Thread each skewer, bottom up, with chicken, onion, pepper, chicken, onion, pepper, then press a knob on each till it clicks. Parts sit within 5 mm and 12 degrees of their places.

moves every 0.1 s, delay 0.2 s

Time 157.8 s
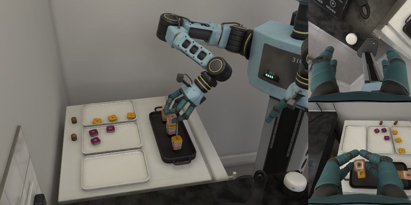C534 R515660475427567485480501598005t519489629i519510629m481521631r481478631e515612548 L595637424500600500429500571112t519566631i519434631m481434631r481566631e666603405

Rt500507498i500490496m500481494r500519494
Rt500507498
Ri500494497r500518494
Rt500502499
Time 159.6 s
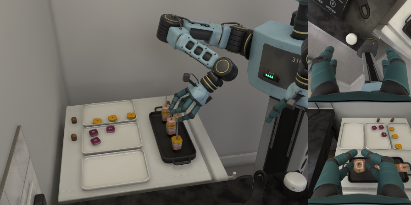C534 R517661476427567487482500598009t519487630i519512629m481521631r481478631e516613546 L595637424500600500429500571112t519566631i519434631m481434631r481566631e666603405

R500508499500505500500t500504498i500494497
R500510500
R501512501t500495502i500507502m500492498r500507498
R501513501t500494502i500508503m500494498r500505498
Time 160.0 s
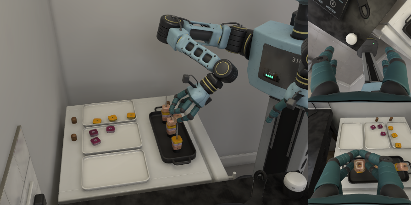C534 R517663476426567490486500599000t519493628i519506627m481521631r481479631e516614544 L595637424500600500429500571112t519566631i519434631m481434631r481566631e666603405

R501512501r500506499
R500510501t500502499i500498499m500487496r500512496
R500507500t500507497i500490496m500481494r500518494
Rr500518494
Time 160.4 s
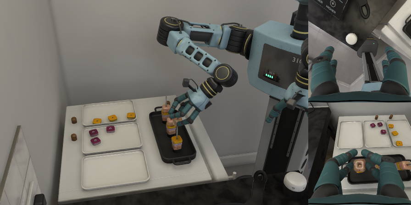C534 R517667476426567490487500599009t519487630i519512629m481521631r481478631e515615543 L595637424500600500429500571112t519566631i519434631m481434631r481566631e666603405

Ri500494498m500482494
hold
R500502501t500495502i500507502m500492498r500507498
Ri500508503m500494499r500505499
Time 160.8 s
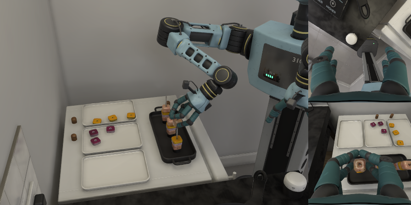C534 R517668476426567490487500599000t519492628i519506627m481521631r481480631e515615543 L595637424500600500429500571112t519566631i519434631m481434631r481566631e666603405

Rt500495502i500508503
R500500501t500494501i500508502m500497499r500502499
R500497501t500489502i500511502m500501500r500498500
R500492501t500487501i500512501m500504499r500495500
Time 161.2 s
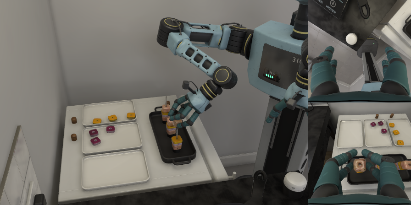C534 R517668476426567490487500599012t519486630i519514630m481522631r481479631e515616543 L595637424500600500429500571112t519566631i519434631m481434631r481566631e666603405

R500486501m500504500r500495500
R500481501i500506500
R500480501
R500485501m500501500
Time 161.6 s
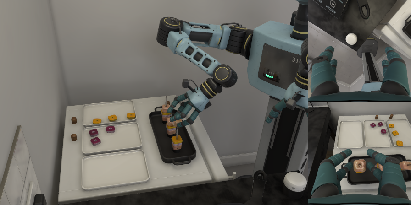C534 R517665476426567490487500599035t519474631i519525631m481526631r481474631e515614544 L595637424500600500429500571112t519566631i519434631m481434631r481566631e666603405

hold
hold
hold
hold
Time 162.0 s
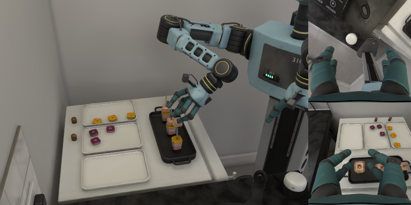C534 R516661476426567490487500599037t519473631i519527631m481527631r481473631e516613544 L595637424500600500429500571112t519566631i519434631m481434631r481566631e666603405

R501500501t500507500i500493500m500492500r500507500
R501502501t500511500i500489500m500488500r500512500
R501503501t500511500i500488500m500488500r500512500
R500505501t500502499i500496499m500495498r500504499
R500511501t500506498i500491497m500490497r500509497
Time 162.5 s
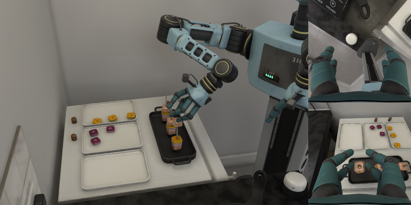C534 R517662476426567490487500599019t519483631i519518631m481517631r481482631e516613544 L595637424500600500429500571112t519566631i519434631m481434631r481566631e666603405

R500520501t500501500i500499500m500498500r500502500
R501533501t500504500i500495499m500494499r500506499e499511493
R501545501t500505499i500492498m500492497r500509497
R501546501t500506498i500490496m500490496r500511496
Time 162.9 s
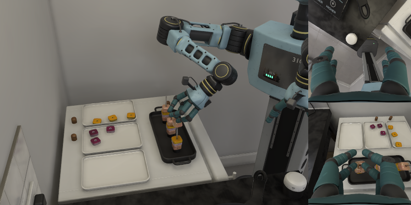C534 R516666476426567490487500599011t519486630i519513630m481512630r481486630e515615544 L595637424500600500429500571112t519566631i519434631m481434631r481566631e666603405

R500541501
R500528501t500496502i500506503m500504502r500500501
Ri500508504m500505503
Rm500506503
